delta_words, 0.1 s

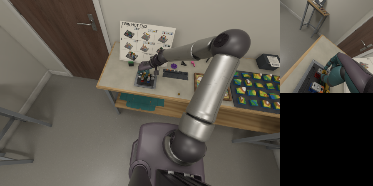R 22 704 518, -3 100 1, -98 -3 20, 9, tips 16 30 124, 15 63 125, 6 45 74, -9 40 66, -21 40 59. Base. Camera 791, 0 88 47, 100 0 0

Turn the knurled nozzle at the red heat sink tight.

R left 1 down 1 open 1t490501500i509499500m500500500r500500500l500500500 B500500500
